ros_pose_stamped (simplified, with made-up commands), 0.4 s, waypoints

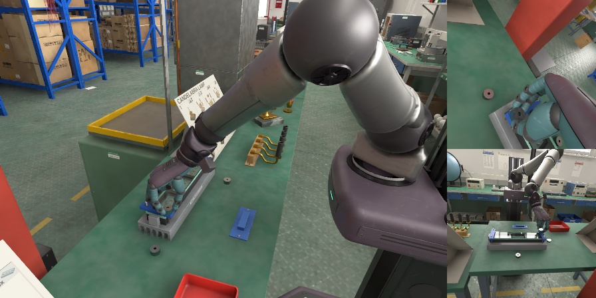R 529 136 913, -1 1 -100, 86 52 0, 17, tips 13 28 125, 24 59 126, 6 62 125, -10 42 56, -22 42 51. Base. Camera 258 587 1376, 24 -84 -49, -95 -30 4
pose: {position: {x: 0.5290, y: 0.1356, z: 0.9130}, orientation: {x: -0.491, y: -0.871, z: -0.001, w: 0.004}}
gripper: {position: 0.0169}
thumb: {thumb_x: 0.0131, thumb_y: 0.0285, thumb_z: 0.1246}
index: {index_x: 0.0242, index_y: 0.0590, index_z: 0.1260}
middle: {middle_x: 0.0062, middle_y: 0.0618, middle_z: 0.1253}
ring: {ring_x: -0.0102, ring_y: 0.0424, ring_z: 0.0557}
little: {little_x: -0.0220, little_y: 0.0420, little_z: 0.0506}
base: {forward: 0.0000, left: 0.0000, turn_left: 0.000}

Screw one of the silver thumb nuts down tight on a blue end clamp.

pose: {position: {x: 0.5290, y: 0.1333, z: 0.9138}, orientation: {x: -0.737, y: -0.676, z: 0.000, w: 0.003}}
gripper: {position: 0.0000}
thumb: {thumb_x: 0.0201, thumb_y: 0.0421, thumb_z: 0.1215}
index: {index_x: 0.0231, index_y: 0.0513, index_z: 0.1237}
middle: {middle_x: 0.0055, middle_y: 0.0560, middle_z: 0.1236}
ring: {ring_x: -0.0103, ring_y: 0.0430, ring_z: 0.0558}
little: {little_x: -0.0214, little_y: 0.0415, little_z: 0.0507}
base: {forward: -0.0001, left: -0.0002, turn_left: 0.000}
